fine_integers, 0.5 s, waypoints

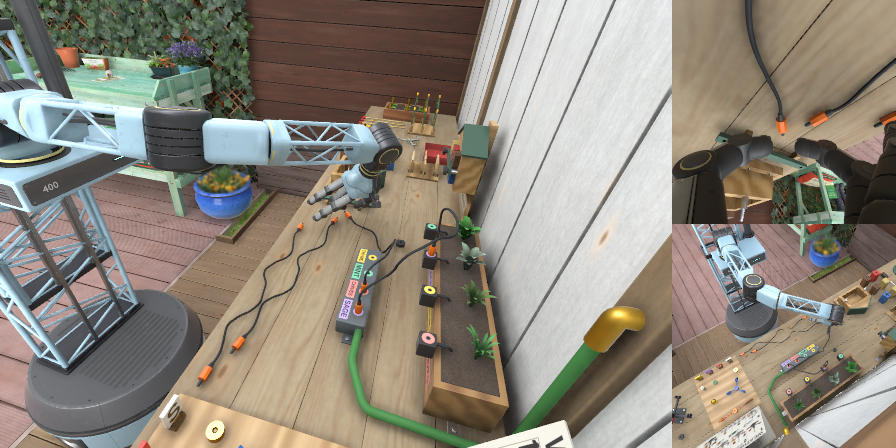R 810 367 46, -32 28 -91, -75 -66 6, 25, tips 0 -25 158, 30 125 157, 0 23 160, -30 125 157. Camera 1020 -504 586, -23 79 -56, 95 31 5
81022,36716,4578,-26842,12289,6301,2524,0,-2546,15770,3034,12468,15679,0,2308,16029,-3034,12467,15685

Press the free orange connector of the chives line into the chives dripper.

80841,37017,3401,-26749,11829,7100,2546,0,-2535,15776,3034,12427,15731,0,2337,16020,-3034,12491,15663
